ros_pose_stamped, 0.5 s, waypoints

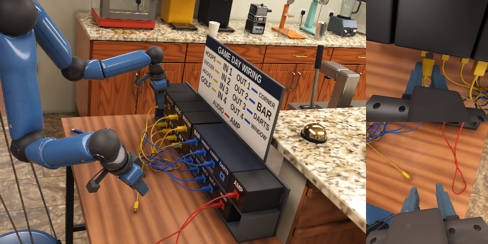R 379 -436 993, 52 28 -81, 45 -89 -2, 34. L 645 165 953, 22 0 -98, 0 -100 0, 20. Base. Camera 79 -1300 1662, 38 81 -44, 92 -36 14
right_pose: {position: {x: 0.3791, y: -0.4362, z: 0.9935}, orientation: {x: -0.925, y: -0.218, z: -0.299, w: 0.081}}
right_gripper: {position: 0.0338}
left_pose: {position: {x: 0.6454, y: 0.1654, z: 0.9532}, orientation: {x: 0.994, y: 0.001, z: 0.109, w: 0.001}}
left_gripper: {position: 0.0199}
base: {forward: 0.0000, left: 0.0000, turn_left: 0.000}

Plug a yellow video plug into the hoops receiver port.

right_pose: {position: {x: 0.3794, y: -0.4362, z: 0.9934}, orientation: {x: -0.926, y: -0.218, z: -0.299, w: 0.081}}
left_pose: {position: {x: 0.6558, y: 0.1658, z: 0.9529}, orientation: {x: 0.996, y: 0.001, z: 0.091, w: 0.001}}
left_gripper: {position: 0.0000}
base: {forward: 0.0001, left: 0.0000, turn_left: 0.000}
